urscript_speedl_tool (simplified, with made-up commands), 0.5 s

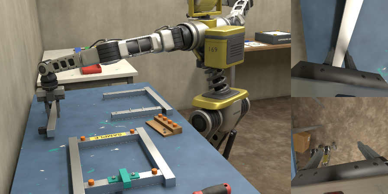R 307 305 2113, 0 100 0, 72 0 69, 110. L -418 498 1352, 0 100 0, 98 0 20, 30. Base. Camera 533, -1 31 95, 100 5 0

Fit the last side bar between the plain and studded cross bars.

right: speedl(in_tool([0.000, 0.000, 0.000, 0.00, 0.00, 0.00]), a=5)
right: rq_move(0)
left: speedl(in_tool([0.067, 0.052, -0.104, 0.00, 0.00, 0.92]), a=5)
left: rq_move(254)
set_base([0.000, 0.000, 0.000])
